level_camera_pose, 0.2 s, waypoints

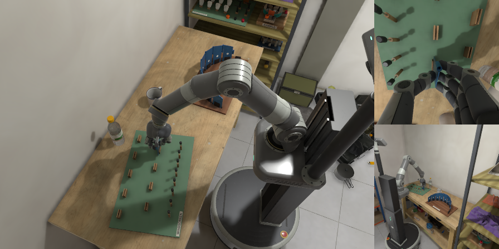R -146 1240 717, -13 99 2, -98 -13 12, 0, tips 0 -13 176, 30 10 178, 0 9 178, -30 8 178. Base. Camera 1338, 0 83 55, 100 0 0
R463810429487599502402487512000t500500500i500500500m500500500r500500500 B500500500

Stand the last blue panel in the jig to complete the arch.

R463809429t500517492i500493497m500494497r500491496
